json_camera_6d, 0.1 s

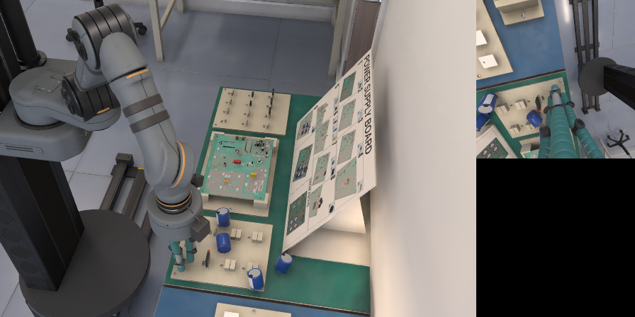R -115 210 1080, 0 68 73, -93 27 -25, 17. Base. Camera 1775, 0 -68 -73
{"arm": {"position": [-0.115, 0.210, 1.080], "rotation": [0.363, 0.684, -0.633, -0.932, 0.266, -0.247], "gripper": 0.017}, "base": [0.000, 0.000, 0.000]}

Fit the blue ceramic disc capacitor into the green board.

{"arm": {"position": [-0.115, 0.213, 1.083], "rotation": [0.363, 0.684, -0.633, -0.932, 0.266, -0.247], "gripper": 0.017}, "base": [0.000, 0.000, 0.000]}
